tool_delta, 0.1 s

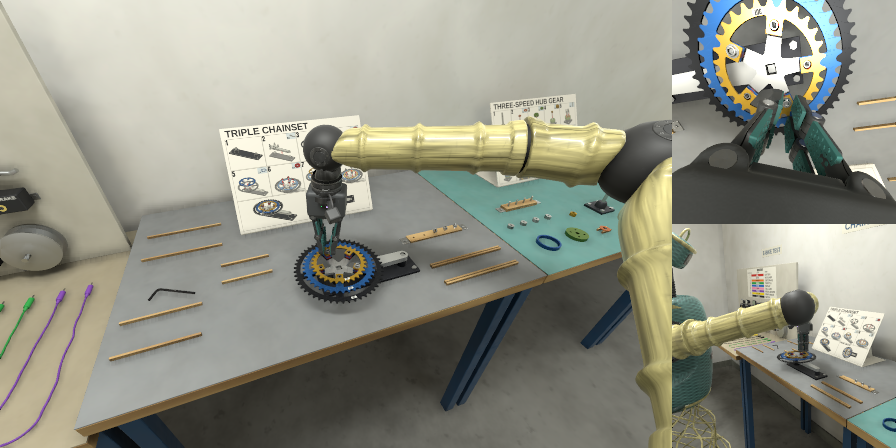R -19 443 532, 0 100 0, -99 0 11, 14. Base. Camera 1383, 0 59 81, 100 0 0

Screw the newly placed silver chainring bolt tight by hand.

R501505500500500447500 B500500500
